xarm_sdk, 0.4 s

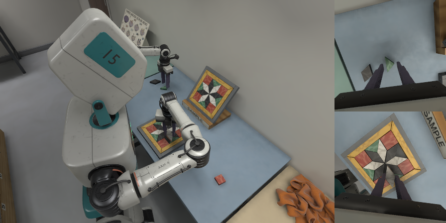R 336 124 64, 1 0 -100, 92 -39 1, 33. L 428 556 49, 0 0 -100, 27 -96 0, 48. Camera 178 -481 927, 16 65 -74, 96 -26 -2
right.set_servo_cartesian([336.2, 123.6, 63.8, 179.7, 0.0, 66.9])
right.set_gripper_position(222)
left.set_servo_cartesian([428.4, 556.3, 48.6, 179.8, 0.1, 15.6])
left.set_gripper_position(321)

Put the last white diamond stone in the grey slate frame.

right.set_servo_cartesian([327.5, 127.6, 55.2, 180.1, -0.1, 64.5])
right.set_gripper_position(184)
left.set_servo_cartesian([428.7, 556.1, 47.4, 179.9, 0.0, 15.7])
